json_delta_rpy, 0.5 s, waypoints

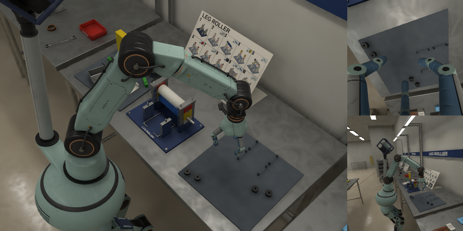R 382 -303 1006, 1 0 -100, 72 -69 1, 73, tips 0 -52 147, 35 20 147, -35 20 147. Base. Camera -294 -781 2076, 43 50 -75, 76 -65 0

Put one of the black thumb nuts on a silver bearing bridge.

{"arm": {"position": {"x": 11.5, "y": -92.6, "z": -32.4}, "rotation": {"roll": -0.3, "pitch": 0.2, "yaw": 15.3}, "grip": 0.29, "thumb": {"thumb_x": 0.0, "thumb_y": 23.0, "thumb_z": 0.1}, "index": {"index_x": -11.7, "index_y": -6.7, "index_z": 0.0}, "middle": {"middle_x": 11.7, "middle_y": -6.7, "middle_z": 0.0}}}
